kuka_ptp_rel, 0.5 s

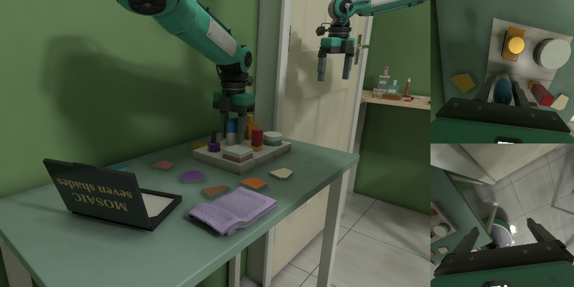R joints 85 48 -101 101 -97 77 -125, 581 -253 195, 0 0 -100, 0 -100 0, 110. L joints 71 30 -102 87 73 -68 -10, 587 138 50, 0 -1 -100, -95 -30 0, 45. Torso joints 704. Camera -117 626 304, 81 -50 -31, -52 -85 1

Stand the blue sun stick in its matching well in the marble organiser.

R: PTP_REL {A1 0.01, A2 0.05, A3 -0.01, A4 0.09, A5 -0.03, A6 -0.01, A7 0.05}
L: PTP_REL {A1 1.09, A2 0.66, A3 0.63, A4 1.62, A5 0.56, A6 -1.45, A7 0.28}
L: GRIP(45.4)
